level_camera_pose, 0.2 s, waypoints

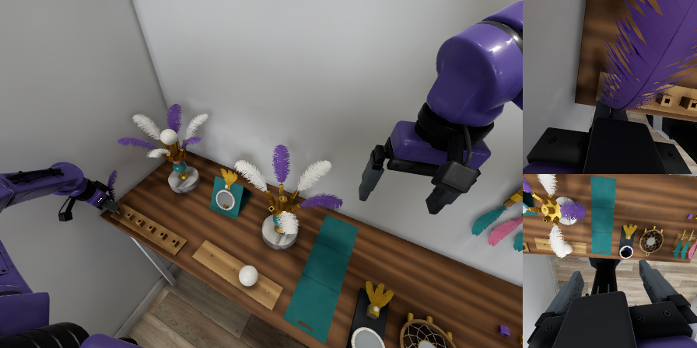R 220 293 227, 0 100 0, 97 0 -25, 94. L -533 683 480, 12 97 22, 88 0 -48, 7. Base. Camera 741, 0 73 69, 100 0 0
R555573307500600500597500475094 L367671370512597522588500452007 B500500500

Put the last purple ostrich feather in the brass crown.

L375660368515597519579500439004
